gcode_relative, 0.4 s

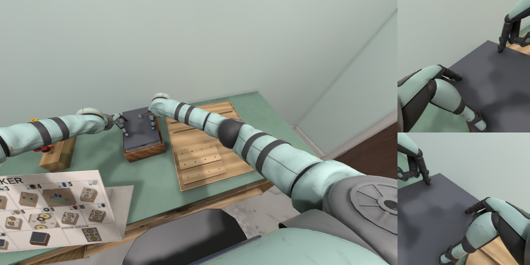R 633 49 110, -3 28 -96, 100 8 -1, 60, tips 14 -10 103, 13 89 104, 5 36 62. L 626 168 109, 2 -27 -96, -100 -4 -1, 62, tips 14 11 103, 13 -90 103, 5 -36 63. Base. Head -17 47. Camera 113 -24 635, 58 -20 -79, -29 -96 3

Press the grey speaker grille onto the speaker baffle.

T1 G91 G1 X0.2 Y-0.4 Z2.3 A0.0 B0.0 C0.0 S60.3
T1 M100 (thumb) -0.1 -0.7 -1.1
T2 G91 G1 X0.1 Y0.7 Z1.6 A0.0 B0.0 C0.0 S58.8
T2 M100 (thumb) -1.4 -0.9 -0.4
T2 M100 (index) -0.6 1.4 0.4
